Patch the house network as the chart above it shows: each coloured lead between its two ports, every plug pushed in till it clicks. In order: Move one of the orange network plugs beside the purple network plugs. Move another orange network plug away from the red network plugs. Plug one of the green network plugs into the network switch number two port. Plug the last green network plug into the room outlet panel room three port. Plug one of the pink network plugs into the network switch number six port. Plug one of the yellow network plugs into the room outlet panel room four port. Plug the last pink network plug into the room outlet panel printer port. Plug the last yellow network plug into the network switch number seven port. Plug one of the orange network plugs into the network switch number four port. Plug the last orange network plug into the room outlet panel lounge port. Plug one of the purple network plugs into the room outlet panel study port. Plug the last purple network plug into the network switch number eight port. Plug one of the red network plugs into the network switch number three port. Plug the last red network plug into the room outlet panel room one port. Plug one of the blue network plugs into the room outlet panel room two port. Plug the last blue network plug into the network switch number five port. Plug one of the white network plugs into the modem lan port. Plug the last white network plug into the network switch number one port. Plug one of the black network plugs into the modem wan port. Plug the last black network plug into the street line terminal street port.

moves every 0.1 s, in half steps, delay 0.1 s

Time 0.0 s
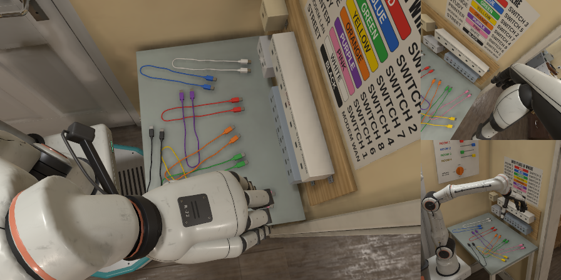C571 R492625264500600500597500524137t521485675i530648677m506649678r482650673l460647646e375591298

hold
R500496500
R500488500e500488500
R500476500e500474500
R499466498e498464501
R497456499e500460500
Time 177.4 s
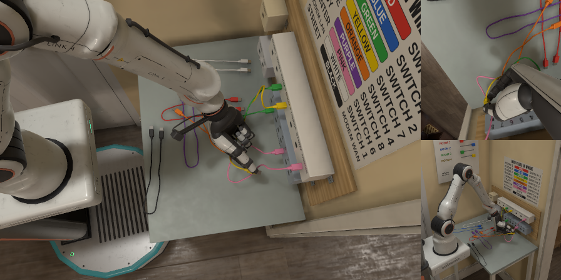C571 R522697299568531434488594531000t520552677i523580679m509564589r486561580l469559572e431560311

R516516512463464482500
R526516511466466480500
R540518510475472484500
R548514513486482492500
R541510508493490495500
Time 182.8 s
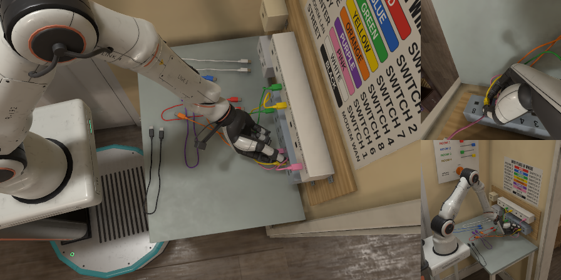C571 R542700305589506454497600508006t521547676i522586677m509562606r486558590l470555583e444572317

R493500499t500507499i500495499m500500497r500500501l500501500
R487498500t501513497i502490497m500499495r500500496l501501496
R472496504t501515496i502487496r500500496
R458492507m500500495r500500496l501501496
R443478508t501507498i501494498m500500495r500501496l501501497
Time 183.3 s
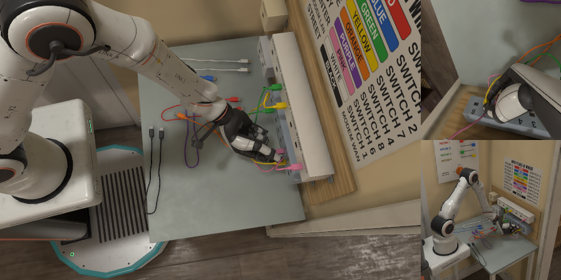C571 R540700306589506454498600508000t522553675i523582676m509561603r486558589l470556581e442571318

R436460508t499489503i498509504m500500503r500500503l500499504
R437444505m500500503r500498505
R441436505m500500503l500499505
R449438507m500501502r500500503
R456448508i500501500
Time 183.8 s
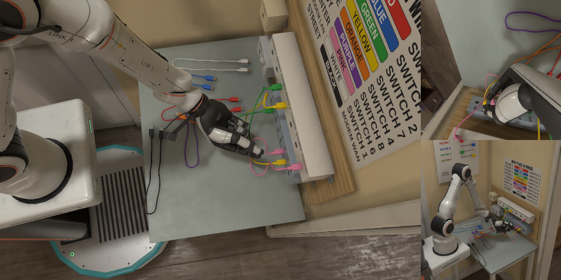C571 R523689308589506455497600508004t521548676i522585678m509561603r486556592l470555584e428560316

R469462506
R481476503
R494490501
hold
R499498498
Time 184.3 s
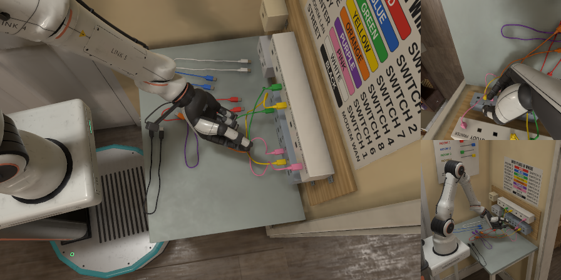C571 R516680310589506454497600508006t521547677i522586678m509562605r486557594l470555584e418554314

hold
hold
hold
R496500502504504500500t500498500i500501500
R491500505512508498500
R484500513522516495500t500499500
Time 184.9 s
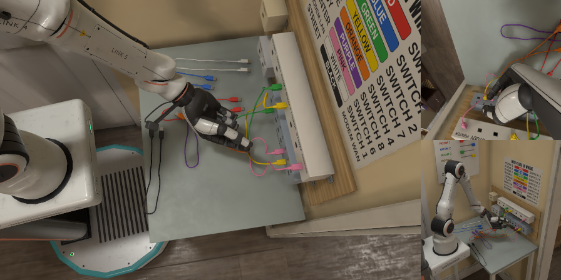C571 R516680310588507453498600509007t521547677i522586678m509562605r486557594l470555584e418554314

R477500521532524492500
R469500535544532490500
R463502545553538489500
R460504551559542491500
R459504559560544493500
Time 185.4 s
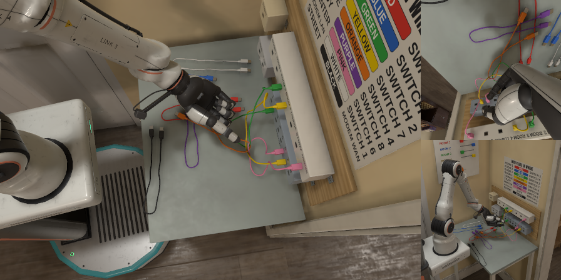C571 R508682317575519437512590542008t521546677i522587678m509562605r486557594l470555584e413552313

R459508568562542496500
R462512577566538500500
R475518584567526509500
R490524590564512518500
R504528582557490521500
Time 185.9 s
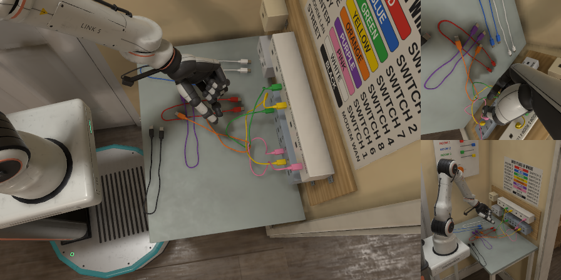C571 R497687337551557436535554576008t521546677i522587678m509562605r486557594l470555584e407549311

R514528563548472522500
R511530537542464523500
R505532518543466525500
R491532500548484531500
R480534488551506539500
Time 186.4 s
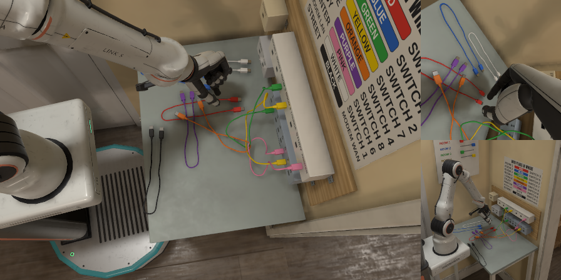C571 R498697355544587477509521597008t521546677i522587678m509562605r486557594l470555584e415552308

R477532483549526544500
R478528480545540549500
R482522480537548548500
R486520483533552548500
R490518485530552547500
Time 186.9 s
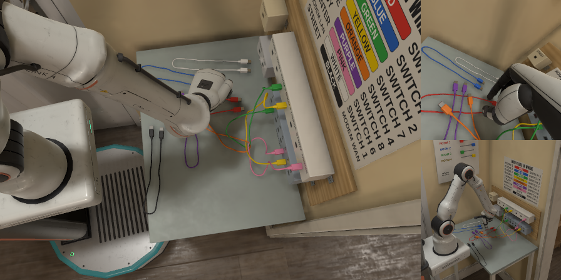C571 R491706354506599512534487593008t521546677i522587678m509562605r486557594l470555584e430558302

R492516486528552548500
R497514486528552548500
R502514487529552546500
R505518488528552544500
R505524493526548540500
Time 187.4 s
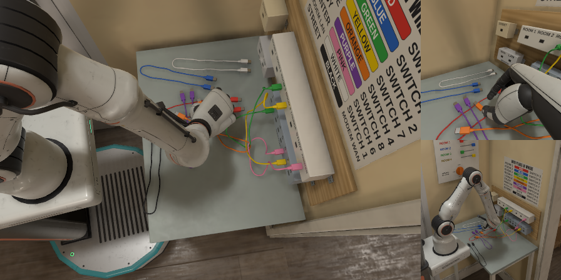C571 R489710352475584548582492556008t521546677i522587678m509562605r486557594l470555584e443567296

R501536502520534528500
R497546511511520517500
R493538513
R493522508500502500500
R495510503
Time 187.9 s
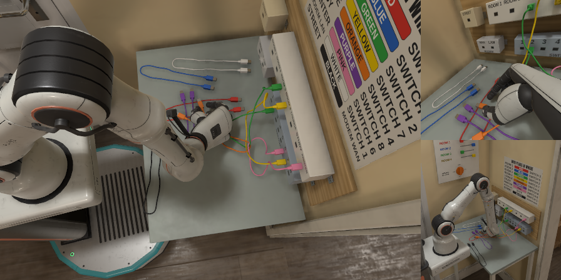C571 R489719354472571565593503537008t521546677i522587678m509562605r486557594l470555584e452576296

hold
hold
hold
R498504496497502499500
R497510495496502497500
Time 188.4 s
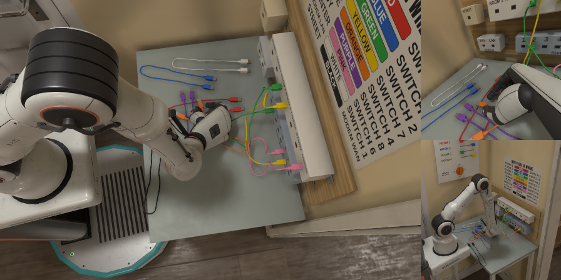C571 R488720355473572564593503536008t521546677i522587678m509562605r486557594l470555584e453577297

R497514495
R497514499
R496508505
R494500510
R493498513
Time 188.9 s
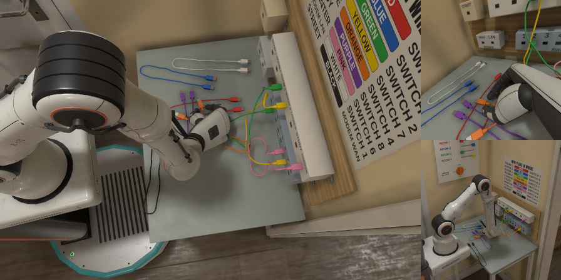C571 R488723355474573563593502536008t521546677i522587678m509562605r486557594l470555584e454579297

R493498513
R493498513
R493498513500502500500
R495500507
R496502502
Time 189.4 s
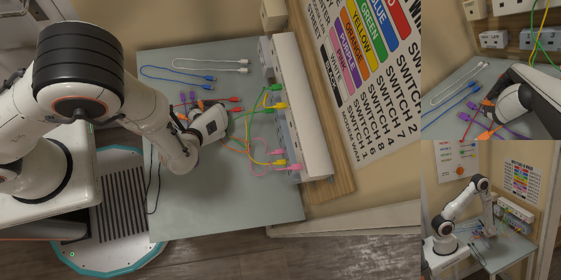C571 R486723359474573563594503535008t521546677i522587678m509562605r486557594l470555584e454578300

hold
hold
Rt500503500i500497500
Rt500505500i500495500
Ri500495500
Rt500505500i501494500
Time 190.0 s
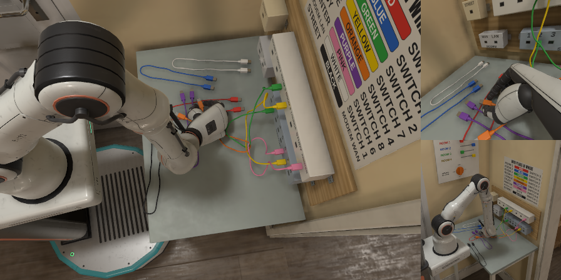C571 R486724359475573564594502535004t521548677i522584678m509562605r486557594l470555584e454579301

Rt500502499i500497499
Rt500505498i501494498m500500498r500501498l500500498
Rt500507498i501492497m500499495r500500496l501501496
R498500501t501504499i501496499r500500496
R500502500t500503499i500497499m500500495r500500496l501501496
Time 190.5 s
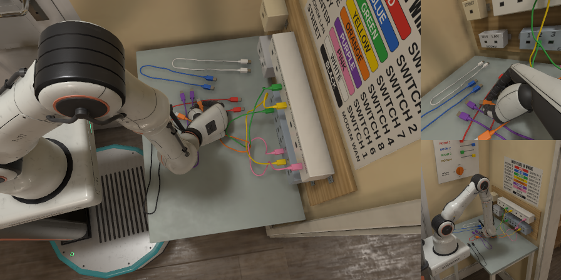C571 R486724359475573564594502535002t521549676i523582678m509562603r486557592l470556583e454579301

Rm500500495r500500496l500501497
Rt499505499r500501496l500501497
Rt500506499i501496499m500500496l500501497
Rt500507498i501495498m500501496r499501497l500501497
R497500499t500509497i501493497r499501497l500501497
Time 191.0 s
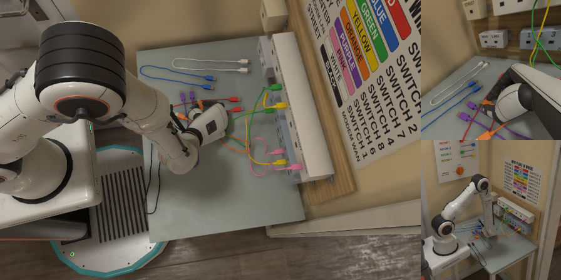C571 R486724359474573564594502535002t522549677i523581678m509562596r486558586l470558577e454579301

R497494499t500512496i502489496m500501496r500501497l500501497
R499486498m500501496r500501497
R501468497t500508498i501493498r500501497l500501498
R504450498497502499500t500504499i500496499r499502498
R513432500495516498500t501505499i500495499m500499501l501500500
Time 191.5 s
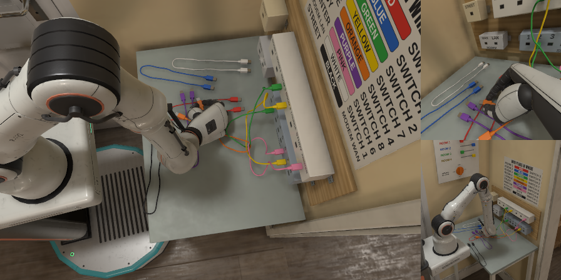C571 R486721359475573564594503535002t521550676i523582678m509564590r486559581l469559573e452576300

R522422504490530499500t501506498i501493498m500499500
R533424507487542498500t501508498i501492498
R538434507485548497500t501509497i501490497m500501499r500501499
R537444496486548499500t501511497i501489496l500500499
R531454481489546501500i502489496
